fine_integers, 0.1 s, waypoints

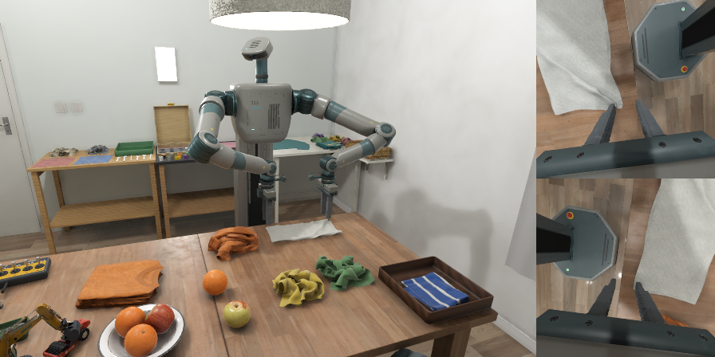R 358 -59 29, 0 0 -100, 100 1 0, 44. L 371 242 29, 0 0 -100, -100 -1 0, 47. Base. Camera 1727 -461 712, -91 27 -32, 28 96 0
35824,-5884,2919,22060,22331,63,4426,37124,24241,2860,-22305,22106,-66,4671,0,0,0

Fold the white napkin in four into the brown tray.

37682,-6470,8528,22016,22284,126,5350,38067,24408,8462,-22276,22083,-85,5152,36,0,0
